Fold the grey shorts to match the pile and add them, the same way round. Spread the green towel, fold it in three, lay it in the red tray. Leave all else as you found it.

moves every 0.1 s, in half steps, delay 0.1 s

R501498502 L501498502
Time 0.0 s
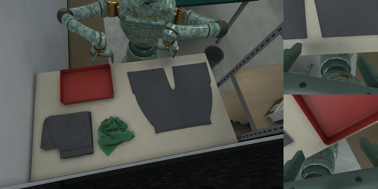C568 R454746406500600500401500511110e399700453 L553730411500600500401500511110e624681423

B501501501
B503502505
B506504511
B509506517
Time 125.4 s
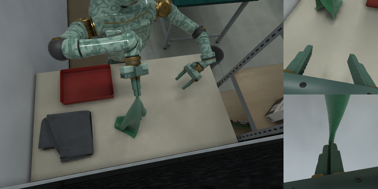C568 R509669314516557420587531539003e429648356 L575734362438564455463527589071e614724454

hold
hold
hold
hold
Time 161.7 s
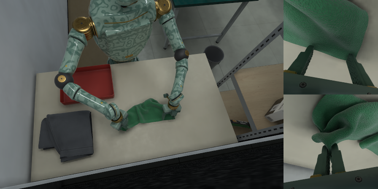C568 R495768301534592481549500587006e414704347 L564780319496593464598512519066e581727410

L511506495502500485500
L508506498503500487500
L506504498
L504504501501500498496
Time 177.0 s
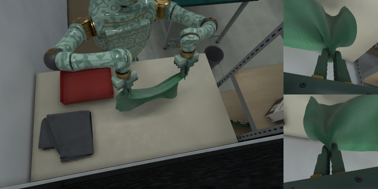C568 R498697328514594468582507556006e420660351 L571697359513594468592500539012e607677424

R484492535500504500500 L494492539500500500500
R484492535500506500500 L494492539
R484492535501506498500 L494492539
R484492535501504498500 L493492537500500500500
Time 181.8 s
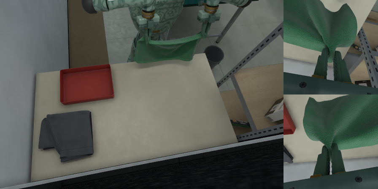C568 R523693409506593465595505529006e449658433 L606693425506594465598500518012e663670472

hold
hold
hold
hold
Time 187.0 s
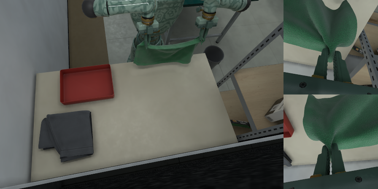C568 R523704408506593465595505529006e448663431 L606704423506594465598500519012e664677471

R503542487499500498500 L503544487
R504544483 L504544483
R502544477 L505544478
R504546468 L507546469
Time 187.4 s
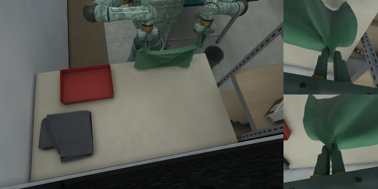C568 R524713405507593465595504529006e448669429 L607713420506594465598500518012e665685470

R508546461 L506548461
R509546454 L509548454498500499500
R508546450499502498500 L510548452e484552488
R508548452 L508548452e482552488
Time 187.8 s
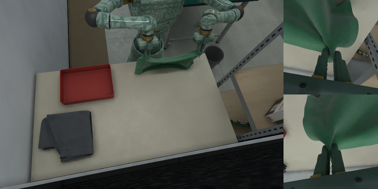C568 R525723396507593465595504529006e450675426 L609723412506594465598500519012e663694468

R508546452499502498500 L508548452e483548490
R508546452 L508546452e481544490
R508546452 L509546454
R509546454498502499500 L509546454
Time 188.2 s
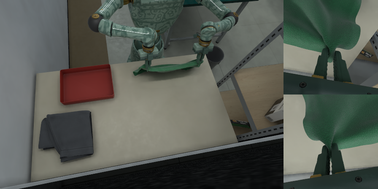C568 R527734386507593465596503528006e453681424 L611734402507593465598500519012e659704465

R508546452498504499500 L508548452
R508546452498504499500 L508546452498500499500
R508544452 L508544452
R509542454498502499500 L509542454
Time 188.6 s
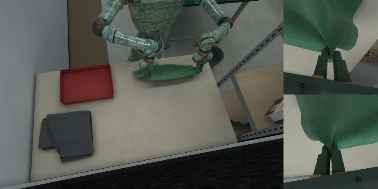C568 R529744376507593464596503526006e458688421 L613744392507593465598500519012e655712463

R507542457497502497500 L508542459
R506540461 L506540461
R507538465499502498500 L505538464
R508536467499504498500 L506536466
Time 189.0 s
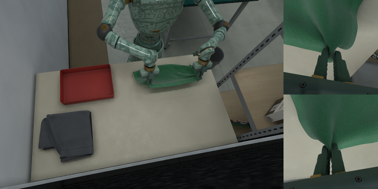C568 R531754366507593464597502525006e463694420 L615754382507593465598500519012e650717461

R506536467 L506536467
R504536468 L506536467
R505534470498502501500 L505534470
R505534472 L505532472498500499500
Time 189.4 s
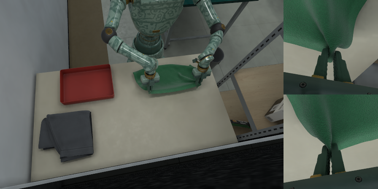C568 R532762359507593464597502524006e468699419 L616762375507593464598500519012e645720458

R505532472499502498500 L505530472
R504532474 L504530474
R502528477499502498500 L505528478
R503516487 L503518489
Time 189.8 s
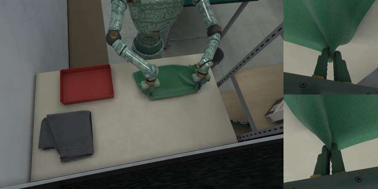C568 R533769353507593464597501523006e474704419 L617769369507593464598500519012e640721456

hold
R501498502
hold
hold
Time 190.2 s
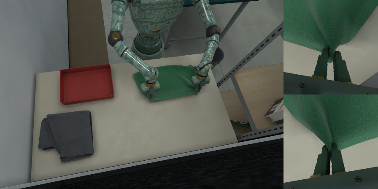C568 R534772351508593463597501522006e476705419 L618772367507593463598500519012e638722455

hold
hold
R503510495500504500500 L498510494
R503524489499506498500 L499522490
R505530488 L499526488
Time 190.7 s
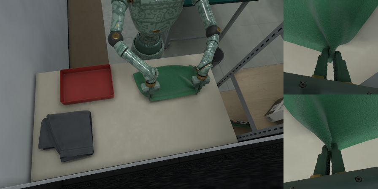C568 R534772351507593463598501521006e477706419 L617772367507593463598500519012e637722455

R504524493499504498500 L499522490
R505518495 L498516492
R505518495 L499516496
R505516495 L497514497
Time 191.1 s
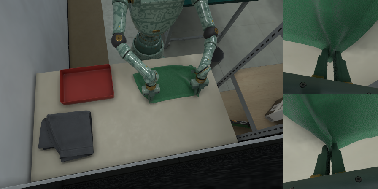C568 R535778349507593463598500519006e481709419 L617778364507593464598500519012e634723453

R503514497 L495512495
R504510499 L495508497
R504508501 L496506499
L498504499
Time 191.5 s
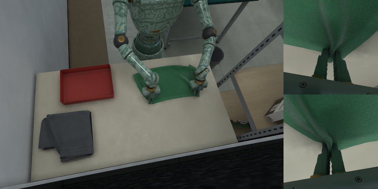C568 R536781348507593463598500519006e484711420 L617780363507593464598500519012e632723453

hold
L498502501
hold
R500502500500500500510 L500502500500502500506
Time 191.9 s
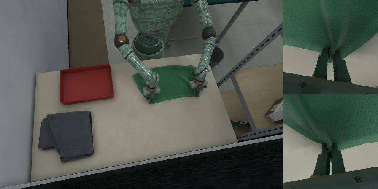C568 R536782348507593463598500519006e485711420 L616781363507593463598500519012e631723453

R496502499500500500503 L504502501
R489502499 L509502502500500500510
R487502497500500500504 L511502503500500500504
R485502498500500500517 L513502503
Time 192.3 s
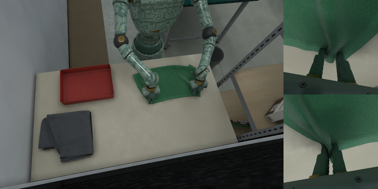C568 R535782348507593463598500519008e484711420 L617781363507593463598500518023e632724453

R487502499 L513502503
R487502499500500500508 L513502503500498500515
R487502499 L513502503
R485502498501500502508 L513502503500500500520
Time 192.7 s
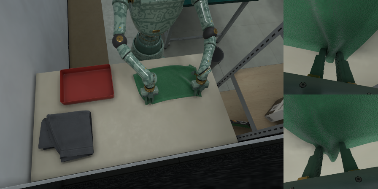C568 R533782347508593463598500519033e482711420 L620781364507593463598500519032e633724454

R485502498 L513502503
R485502498500500500509 L514502505502500499508
R487502499 L514502505
R487502499500500500508 L513502503499500498508
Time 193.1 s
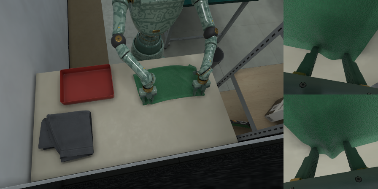C568 R530782347507592463598500519050e480711420 L622781364507593463598500518049e635724454

R487502497 L513502503
R485502498502500499508 L513502503500500500508
R485502500 L513502503
R487502499 L513502503
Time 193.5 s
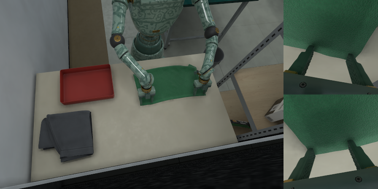C568 R528782346508593463598500519066e479711420 L624781364507593463598500518065e636724455

hold
R496502499
hold
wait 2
B502500500
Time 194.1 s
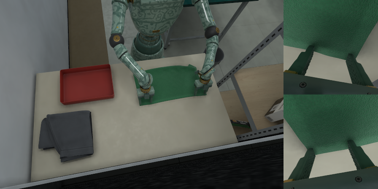C568 R526782346508593463598499519066e478711420 L625781365506593463598501518065e637724455

B506500500
B510500500
B513500500
B516500500
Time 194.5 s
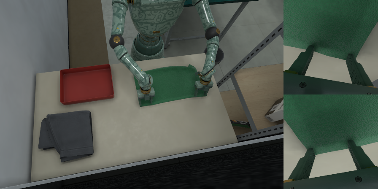C568 R527782343508593463598499519066e478711418 L626781362507593463598500518065e637724453

B518500500
B519500500
B518500500
B517500500
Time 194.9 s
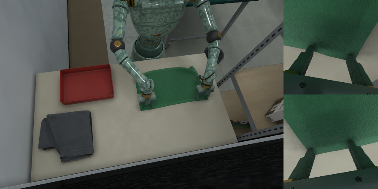C568 R528782337508593463598499519066e479711411 L627781355507593463598500518065e639724446

L502502501 B515500500
B512500500
B509500500
hold
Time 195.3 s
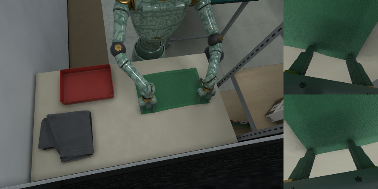C568 R529782330508593464598499519066e481711404 L629781349506593463598501518065e640724440

hold
hold
hold
R500496500 L500496500500500500500
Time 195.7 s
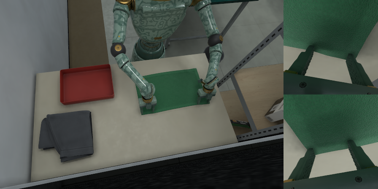C568 R529782329508593463598499519066e481711403 L629781348507593463598501518065e640724439

R500478500 L500480500
R500458500 L500460500
R499448502 L498450501
R499452502500498500500 L501452502500498500500
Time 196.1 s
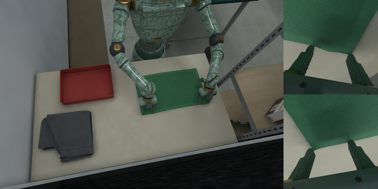C568 R530778329508593463598499519066e479709403 L629777348506593463598501519065e641723439

R501458502501492502500 L499460502501492502500
R501462502502486506500 L499464504501486502500
R503466503502482508500 L496468507501482504500
R503470505500478508500 L492470510502478506500
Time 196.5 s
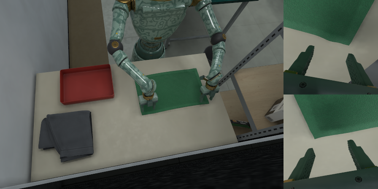C568 R529768329508593464597501524066e477704402 L629768349508593463597501524065e643720439

R506474507501474510500 L491476513502472506500
R506478507501470512497 L488480516502468506500
R508482508502468514500 L487484520502466506500
R506486509502468514500 L483486523500466506497
